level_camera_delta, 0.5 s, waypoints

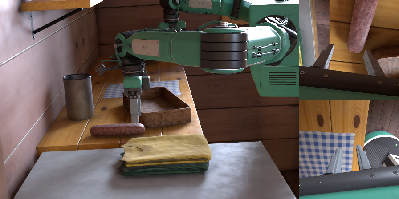R 80 328 2106, 0 100 0, 98 0 19, 30. L -61 398 1381, 1 100 0, 6 0 100, 66. Base. Camera 1261, -1 25 97, 100 6 0

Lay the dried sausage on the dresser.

R499500500 L442512519500501500500 B500500500
